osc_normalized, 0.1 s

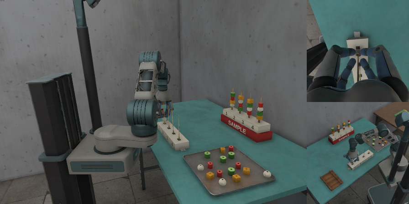R 286 421 105, 0 0 -100, 88 -48 0, 26, tips 0 -22 157, 23 0 157, 0 23 157, -22 0 157. Base. Camera 354 -828 574, -10 95 -29, 99 9 -6

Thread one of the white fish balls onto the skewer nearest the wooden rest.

[0.001, 0.001, 0.130, 0.000, 0.000, 0.000, 0.48, 0.000, 0.000, 0.000, -0.012, 0.000, 0.000, 0.000, 0.000, 0.000, 0.000, 0.000, 0.000, 0.000, 0.000, 0.000]
